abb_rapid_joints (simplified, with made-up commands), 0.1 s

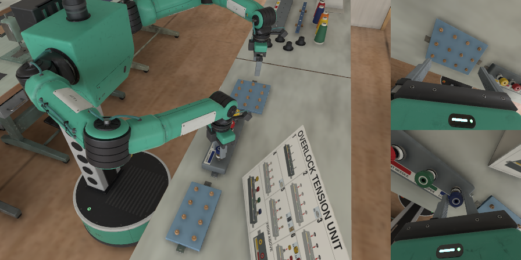R joints 96 27 -106 93 -86 76 -163, 611 -97 76, 0 0 -100, 75 -67 0, 35. L joints 98 54 -96 92 -85 90 -126, 627 346 169, 0 0 -100, 27 -96 0, 110. Torso joints 630. Base. Camera 799 -753 848, -28 66 -70, 93 37 -2
T_ROB_R: MoveAbsJ [96.1,26.9,-106.3,93.0,-85.5,76.3,-163.4], v10, fine, tool0;
T_ROB_R: g_MoveTo 35.1;
T_ROB_L: MoveAbsJ [98.4,53.7,-96.0,92.4,-84.9,90.5,-125.5], v10, fine, tool0;
T_ROB_L: g_MoveTo 109.7;
Set_torso [629.6];
Set_base [0.0,0.0,0.0];

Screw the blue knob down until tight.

T_ROB_R: MoveAbsJ [96.0,26.9,-106.2,92.8,-85.5,76.4,-164.7], v10, fine, tool0;
